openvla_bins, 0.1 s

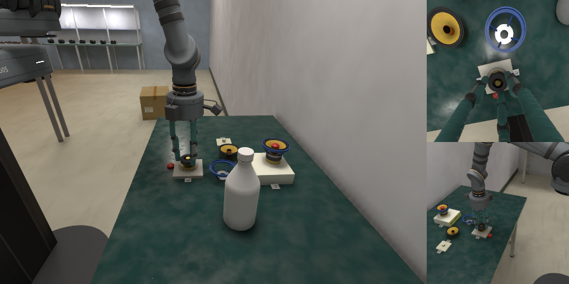R -79 45 659, -1 88 47, 55 40 -74, 47. Base. Camera 404, 2 -88 -47

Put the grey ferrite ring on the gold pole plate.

128 129 129 128 128 128 84 128 128 128
